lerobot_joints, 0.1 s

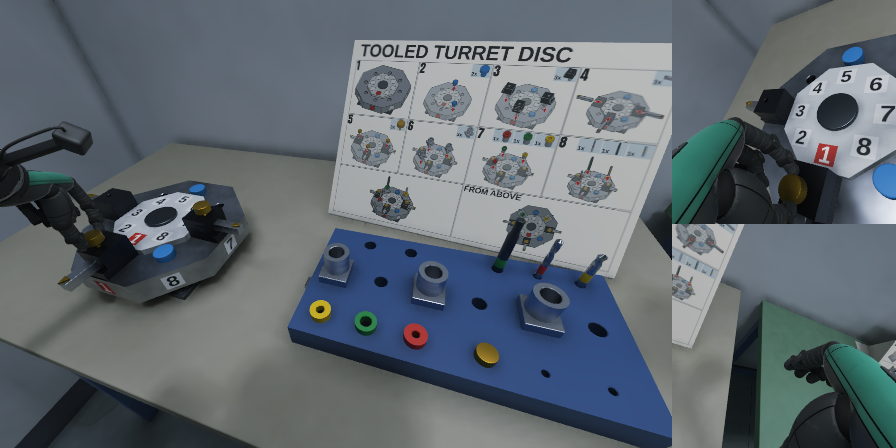R joints 116 87 -56 118 84 -112 48, 372 -401 306, 0 1 -100, 90 -43 0, 96, tips 15 -12 123, 21 106 124, 4 106 125, -13 107 122, -28 104 102. L joints 97 118 -78 131 66 -77 59, 351 508 102, 0 0 -100, -72 -69 0, 9, tips 7 -30 124, 25 -62 125, 7 -45 69, -10 -42 63, -22 -41 56. Torso joints 219. Base. Head 17 32. Camera 153 26 384, 72 25 -65, 29 -96 -5
{"right_j1.pos": 115.6, "right_j2.pos": 87.2, "right_j3.pos": -55.8, "right_j4.pos": 118.1, "right_j5.pos": 84.0, "right_j6.pos": -112.3, "right_j7.pos": 48.2, "right_grip.pos": 100, "right_thumb_x.pos": 15.0, "right_thumb_y.pos": -12.0, "right_thumb_z.pos": 123.1, "right_index_x.pos": 21.1, "right_index_y.pos": 105.6, "right_index_z.pos": 124.2, "right_middle_x.pos": 4.0, "right_middle_y.pos": 106.3, "right_middle_z.pos": 125.3, "right_ring_x.pos": -12.5, "right_ring_y.pos": 106.7, "right_ring_z.pos": 121.6, "right_little_x.pos": -28.1, "right_little_y.pos": 104.4, "right_little_z.pos": 102.2, "left_j1.pos": 97.4, "left_j2.pos": 118.1, "left_j3.pos": -78.1, "left_j4.pos": 130.9, "left_j5.pos": 66.1, "left_j6.pos": -77.5, "left_j7.pos": 58.8, "left_grip.pos": 9, "left_thumb_x.pos": 7.0, "left_thumb_y.pos": -29.5, "left_thumb_z.pos": 124.1, "left_index_x.pos": 25.0, "left_index_y.pos": -62.0, "left_index_z.pos": 125.5, "left_middle_x.pos": 6.7, "left_middle_y.pos": -44.5, "left_middle_z.pos": 68.8, "left_ring_x.pos": -10.0, "left_ring_y.pos": -41.7, "left_ring_z.pos": 62.8, "left_little_x.pos": -21.6, "left_little_y.pos": -40.9, "left_little_z.pos": 56.0, "t1.pos": 219.0, "forward.pos": 0.0, "left.pos": 0.0, "turn_left.pos": 0.0, "pan.pos": 17.2, "tilt.pos": 31.8}

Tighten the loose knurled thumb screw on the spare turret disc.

{"right_j1.pos": 115.6, "right_j2.pos": 87.1, "right_j3.pos": -55.8, "right_j4.pos": 118.1, "right_j5.pos": 84.0, "right_j6.pos": -112.4, "right_j7.pos": 48.3, "right_grip.pos": 100, "right_thumb_x.pos": 14.9, "right_thumb_y.pos": -12.0, "right_thumb_z.pos": 123.1, "right_index_x.pos": 21.1, "right_index_y.pos": 105.6, "right_index_z.pos": 124.3, "right_middle_x.pos": 3.9, "right_middle_y.pos": 106.3, "right_middle_z.pos": 125.3, "right_ring_x.pos": -12.6, "right_ring_y.pos": 106.7, "right_ring_z.pos": 121.6, "right_little_x.pos": -28.1, "right_little_y.pos": 104.3, "right_little_z.pos": 102.2, "left_j1.pos": 97.4, "left_j2.pos": 118.1, "left_j3.pos": -78.2, "left_j4.pos": 130.8, "left_j5.pos": 66.1, "left_j6.pos": -77.3, "left_j7.pos": 58.7, "left_grip.pos": 0, "left_thumb_x.pos": 7.3, "left_thumb_y.pos": -45.0, "left_thumb_z.pos": 122.1, "left_index_x.pos": 23.7, "left_index_y.pos": -48.0, "left_index_z.pos": 122.5, "left_middle_x.pos": 6.6, "left_middle_y.pos": -44.6, "left_middle_z.pos": 68.3, "left_ring_x.pos": -10.1, "left_ring_y.pos": -41.7, "left_ring_z.pos": 63.0, "left_little_x.pos": -21.0, "left_little_y.pos": -41.0, "left_little_z.pos": 55.1, "t1.pos": 219.0, "forward.pos": 0.0, "left.pos": 0.0, "turn_left.pos": 0.0, "pan.pos": 17.1, "tilt.pos": 31.8}
